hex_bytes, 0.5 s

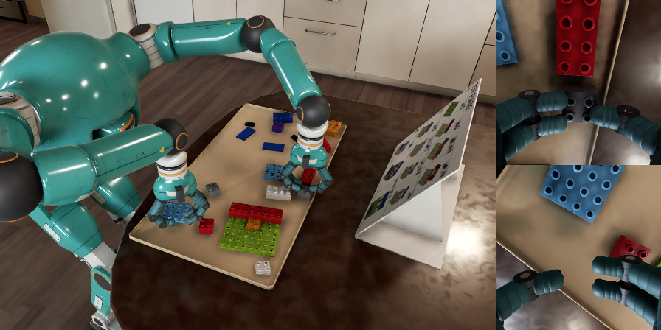R -153 671 644, 0 100 -1, 92 0 40, 24, tips 0 -21 129, 12 19 130, -12 20 130. L 147 698 788, 0 100 0, 95 0 -32, 19, tips 0 19 129, 12 -17 130, -12 -17 130. Base. Camera 722, 0 62 79, 100 0 0

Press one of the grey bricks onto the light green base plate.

800800800800800800CF280080080080080080080080080068E79369B8008017B5F828007DD7EB8008117FA8008117F0800800800
